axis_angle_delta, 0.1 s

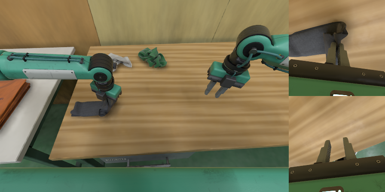R 446 -269 951, 0 9 -100, -32 -94 -8, 30. L 464 159 865, 6 11 -99, -39 -91 -12, 6. Base. Head 0 52. Camera 130 -1 1338, 61 0 -79, 0 -100 0

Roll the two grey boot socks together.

right position: 0.0 0.0 0.0
left position: 0.2 0.8 0.6; rotation: -0.82 0.28 0.49 9.1; gripper: 0.4
base: 0.0 0.0 0.0
head: -0.1 0.0
